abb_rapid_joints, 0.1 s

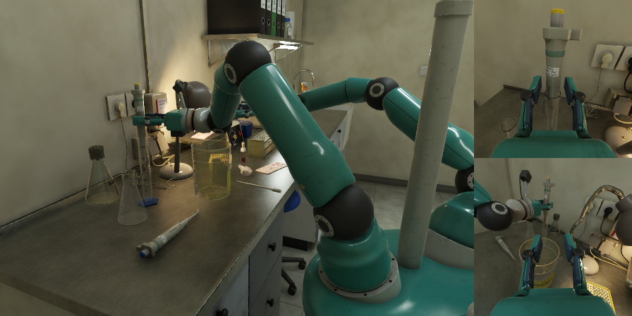R joints -21 58 59 78 59 62, 607 214 1166, 5 100 -5, 99 -4 15, 40. L joints 9 24 105 -131 73 -49, 586 507 1168, 50 87 0, 87 -50 -1, 43. Torso joints 542. Camera -384 580 1343, 89 -34 -30, -36 -93 -1
T_ROB_R: MoveAbsJ [-21.3,58.2,58.6,78.2,58.9,61.6], vmax, fine, tool0;
T_ROB_R: g_MoveTo 40.0;
T_ROB_L: MoveAbsJ [9.0,24.4,104.6,-130.5,72.8,-49.0], vmax, fine, tool0;
T_ROB_L: g_MoveTo 42.5;
Set_torso [542.3];

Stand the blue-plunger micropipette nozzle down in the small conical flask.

T_ROB_L: g_MoveTo 48.1;
